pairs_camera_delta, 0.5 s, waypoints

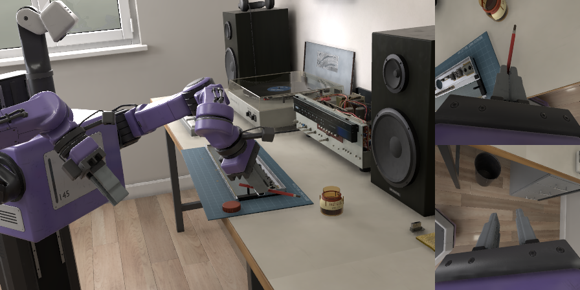R -198 101 1020, 64 76 4, 35 -26 -90, 32. L 102 93 1188, 52 69 51, -31 71 -63, 5. Camera 551, -8 -95 -30

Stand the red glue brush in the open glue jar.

R: position x=+0 y=+0 z=+0 | L: position x=+60 y=-69 z=+26 rotation rx=+34.8 ry=+31.7 rz=+19.8 grip=-5
